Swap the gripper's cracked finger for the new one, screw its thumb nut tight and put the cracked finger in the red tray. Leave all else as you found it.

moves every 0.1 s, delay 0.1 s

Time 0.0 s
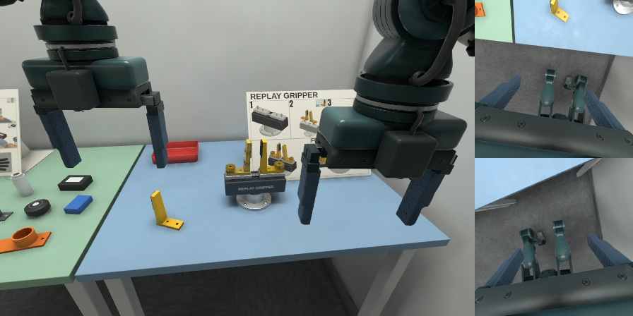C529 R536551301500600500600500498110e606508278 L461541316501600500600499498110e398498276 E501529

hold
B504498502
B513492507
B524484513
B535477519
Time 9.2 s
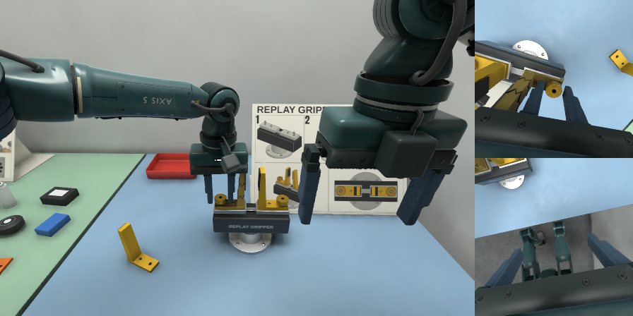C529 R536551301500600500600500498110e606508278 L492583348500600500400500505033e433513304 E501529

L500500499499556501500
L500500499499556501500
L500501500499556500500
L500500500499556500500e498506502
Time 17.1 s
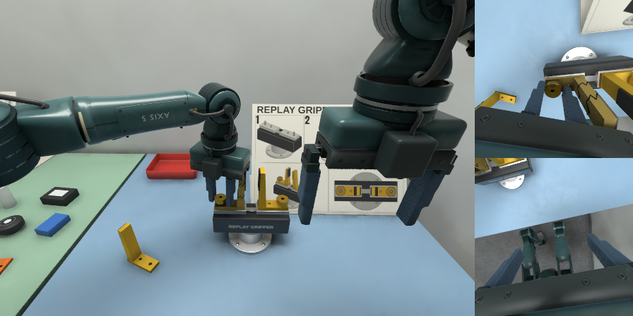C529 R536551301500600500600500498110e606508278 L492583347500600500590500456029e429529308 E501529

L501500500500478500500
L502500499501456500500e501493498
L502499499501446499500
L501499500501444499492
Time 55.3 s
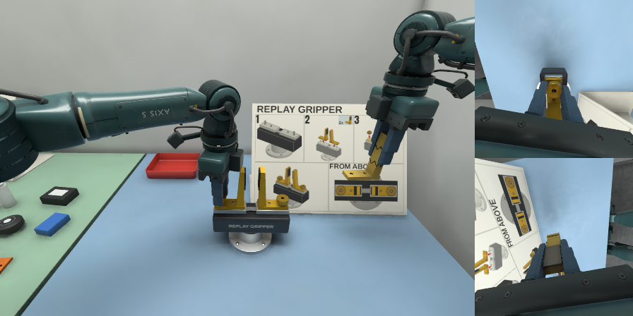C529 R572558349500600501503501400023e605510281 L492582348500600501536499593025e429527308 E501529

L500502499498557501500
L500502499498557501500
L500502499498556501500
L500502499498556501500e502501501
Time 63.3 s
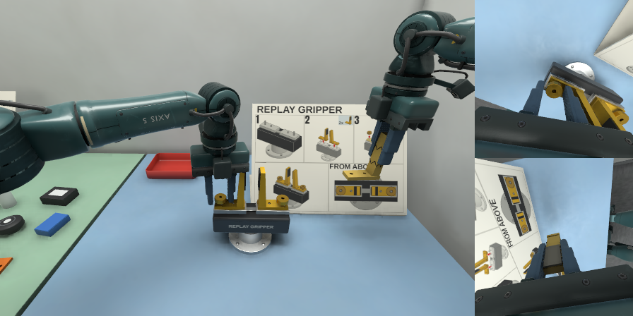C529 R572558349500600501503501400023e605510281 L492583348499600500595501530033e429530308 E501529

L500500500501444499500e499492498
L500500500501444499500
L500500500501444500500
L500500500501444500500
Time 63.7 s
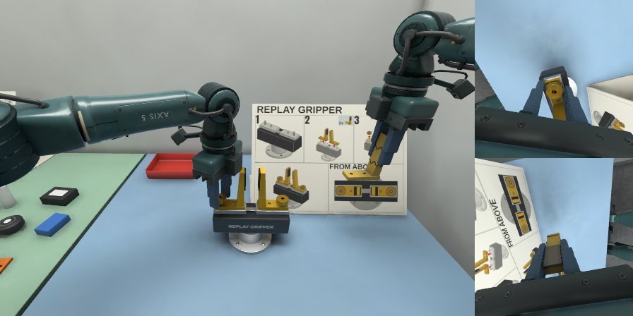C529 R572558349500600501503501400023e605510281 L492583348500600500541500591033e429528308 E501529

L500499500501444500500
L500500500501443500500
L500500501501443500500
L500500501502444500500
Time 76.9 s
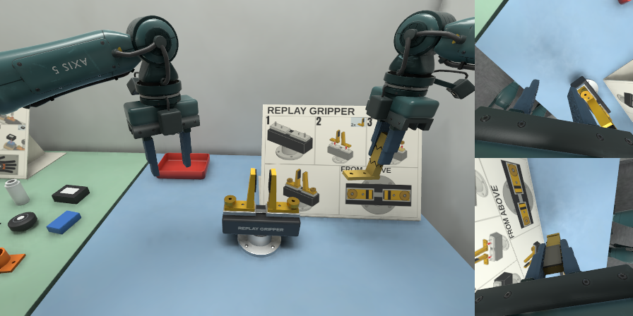C529 R572558349500600501503501400023e605510281 L469559343500600500584500554051e411521300 E501529

B517520554
B519523561
B521526567
B523528572
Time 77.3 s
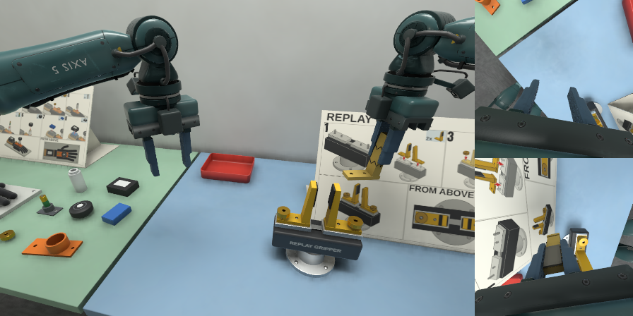C529 R572558349500600501503501400023e608510277 L470559343500600500584500554051e414521301 E501529

B524530576
B524530578
B523530578
B523529575
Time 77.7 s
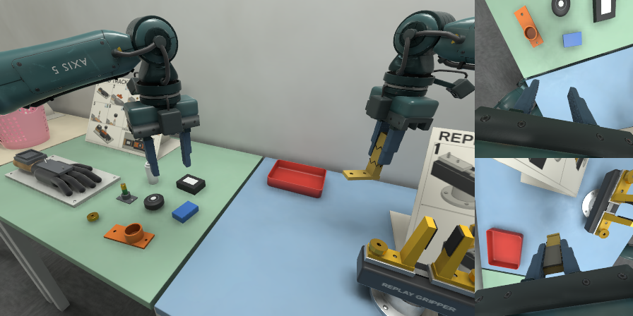C529 R572558349500600500503500400023e605510281 L470559343500600500584500554051e411521300 E501529

B522527571
B520525565
B518523559
B516519550
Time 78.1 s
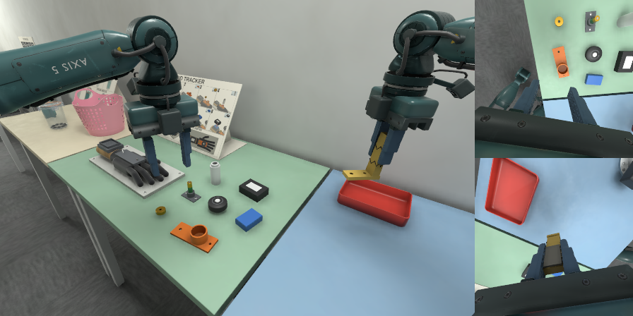C529 R572558349500600500503500400023e608510278 L470559343500600500584500554051e414521301 E501529

B513515541
B510511530
B506507518
B502503507
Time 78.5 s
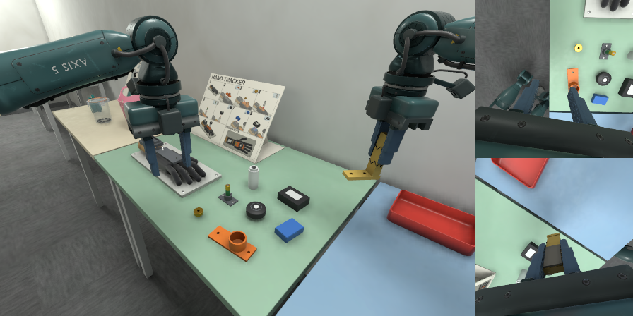C529 R572558349500600501503501400023e606510280 L470559343500600500584500554051e412521300 E501529

hold
hold
hold
hold
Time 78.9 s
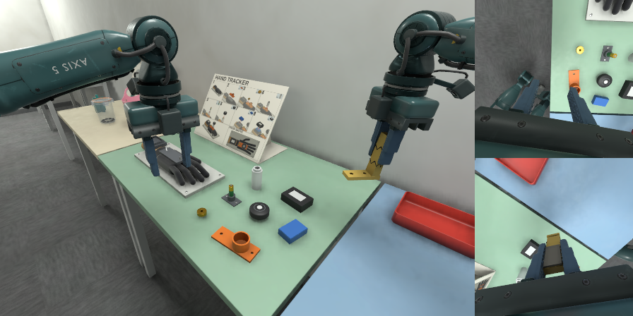C529 R572558349500600501503501400023e605510281 L470559343500600500584500554051e411521300 E501529

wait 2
E493500
E474499
E445498
E413496
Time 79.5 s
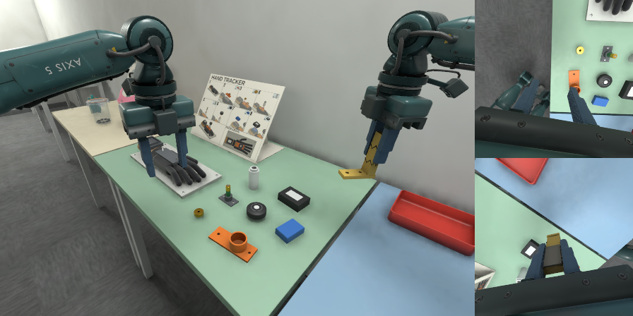C529 R565558353500600501509501400023e602510287 L463559341500600500581500559051e407522295 E497529

E383495
E361494
E348494
E346494
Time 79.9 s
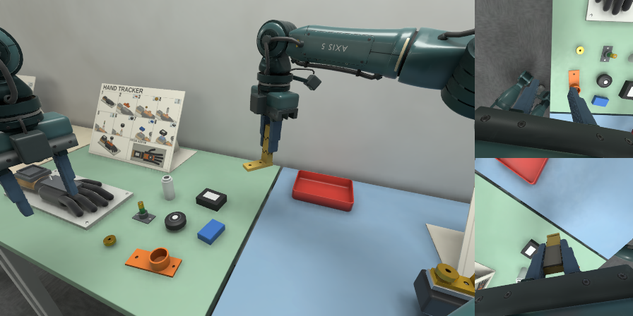C528 R508559368500600501549501413023e569511323 L420560316500600500550500587051e387522251 E473528

E353495
E370495
E396496
E429497
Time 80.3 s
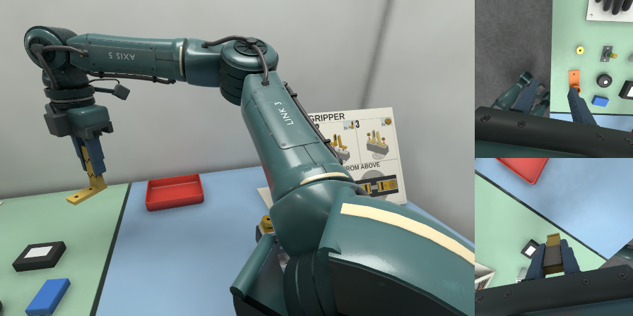C527 R415559340499600500594501465023e490511345 L381560242500600500481500598051e399523172 E433526

hold
hold
hold
hold
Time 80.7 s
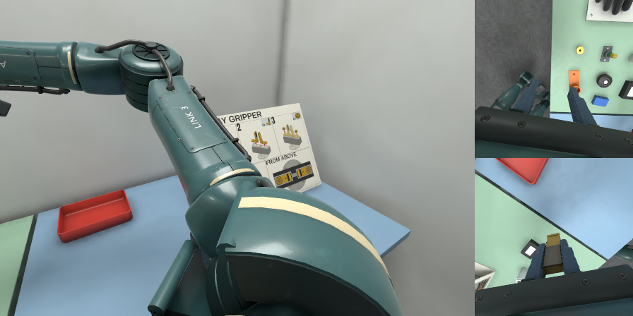C526 R396559323499600500598501483023e469511341 L381560221500600500464500593051e411523155 E422526

hold
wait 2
R503506514500508500500
R506514529500517500500
R508520542499524500500
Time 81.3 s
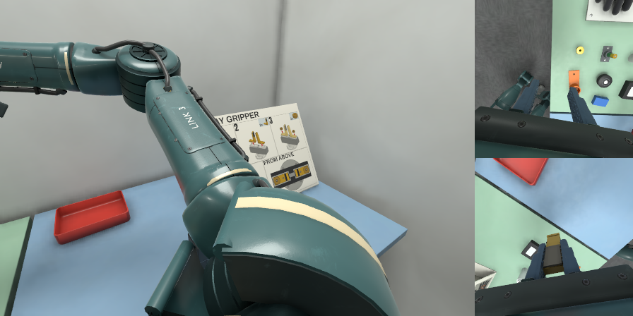C526 R396560324499600500598501479023e469512342 L381560220500600500463500593051e411523154 E422526

R509524549500528500500
R510526553500530499500
R511526554500531499500
R510525553500531500500
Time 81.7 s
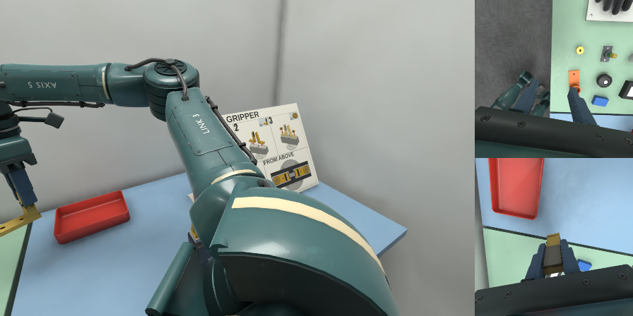C526 R400572347500600500578500437023e476520350 L381560220500600500463500593051e411523154 E422526

R510525553500531500500
R510524550500529500500
R509522545501526500500e502518507
R506516534501520500500e499517505
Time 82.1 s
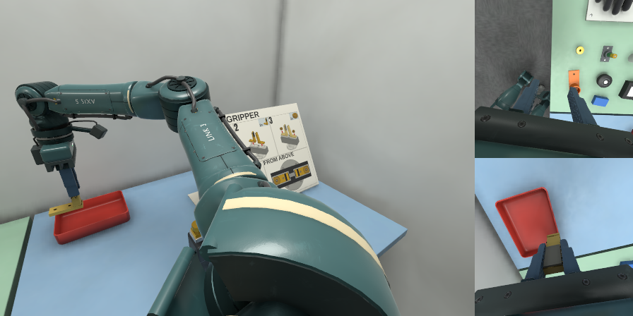C526 R405582370500600500542500409023e479527354 L381560220500600500463500593051e411523154 E422526

R504511522500513500500e498509502
R502505511500506500500
R501501503
hold
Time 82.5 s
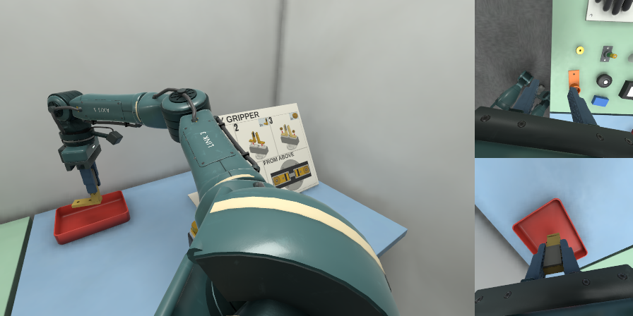C526 R407587378500600500527500404023e478530354 L381560220500600500463500593051e411523154 E422526

hold
R500513500
R500526500
R500530500
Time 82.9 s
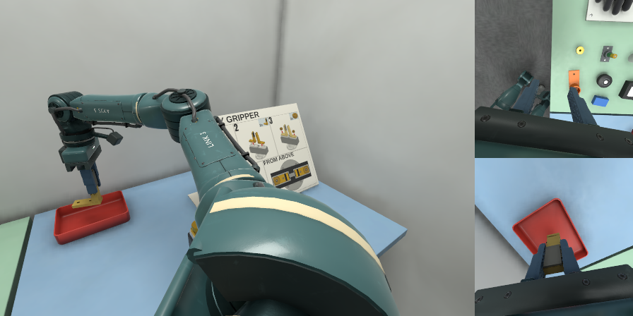C526 R407588378500600500527500404023e478531354 L381560220500600500463500593051e411523154 E422526

R499525500
R500519500
R500514500
R500507500
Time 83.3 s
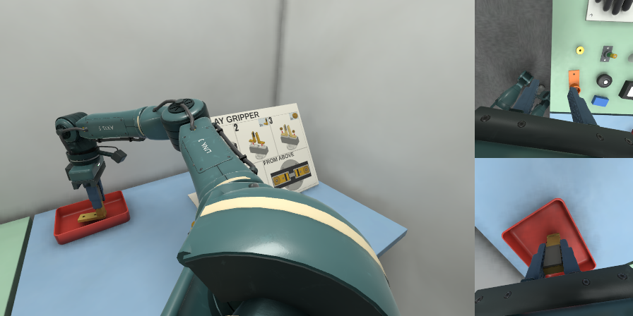C526 R407600378500600500527500404023e478535355 L381560220500600500463500593051e411523154 E422526

hold
R500500500
hold
R500500500500501500521
hold
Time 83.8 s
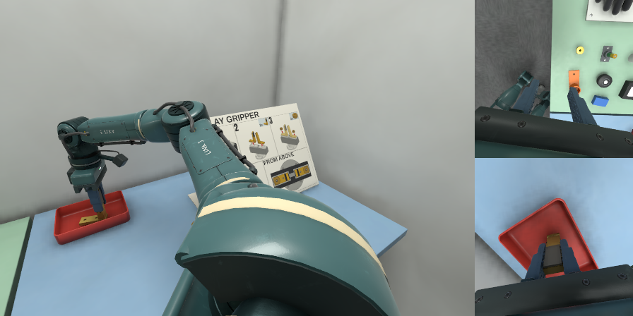C526 R407602378500600500527500404023e478535355 L381560220500600500463500593051e411523154 E422526

hold
hold
hold
hold
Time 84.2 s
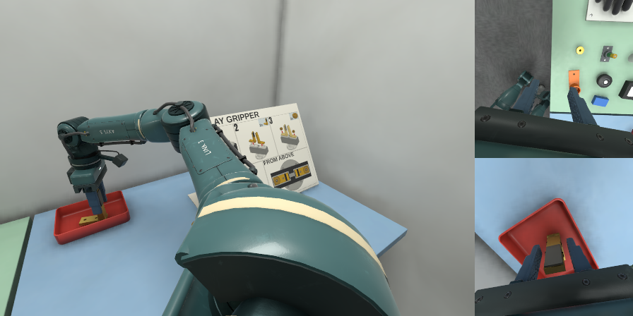C526 R407602378500600500526500404044e478535355 L381560220500600500463500593051e411523154 E422526

R500498500
R500485500
R500469500
R500454500
R502446498500499500500
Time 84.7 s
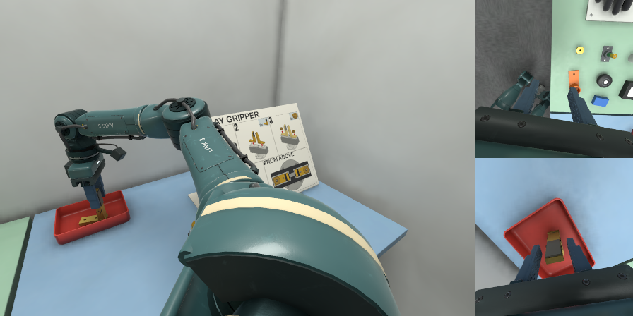C526 R407595378500600500526500403044e478533355 L381560220500600500463500593051e411523154 E422526

R512453489
R522468481500500499500
R523484481e526494507
R517494485e520497505
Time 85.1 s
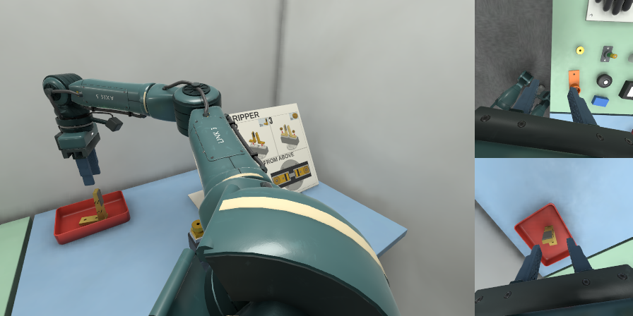C526 R412576374499600500527500404044e484527356 L381560220500600500463500593051e411523154 E422526

R509500491
R503501497
hold
hold
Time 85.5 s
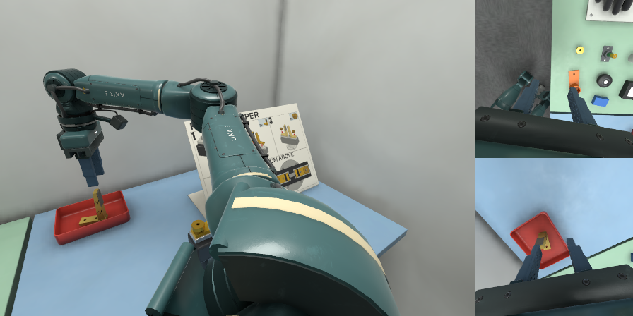C526 R416574369500600500526500404044e490527357 L381561220500600500463500593051e411523154 E422526

hold
hold
hold
hold
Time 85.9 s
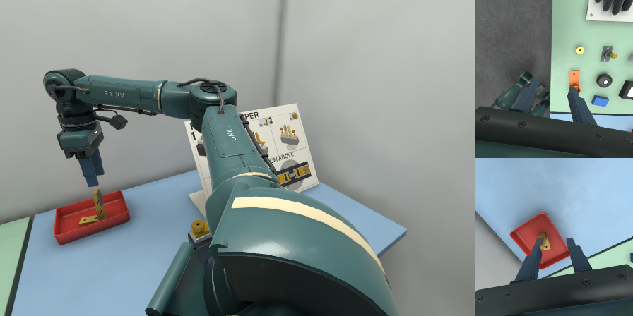C526 R416574369500600500526500404044e490527357 L381561220500600500463500593051e411523154 E422526

hold
hold
hold
hold
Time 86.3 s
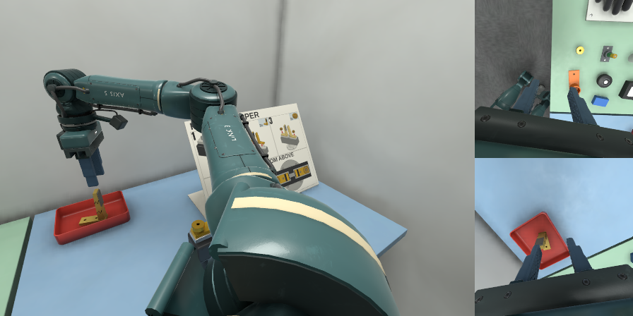C526 R416574369500600500526500404044e490527357 L381561220500600500463500593051e411523154 E422526

done
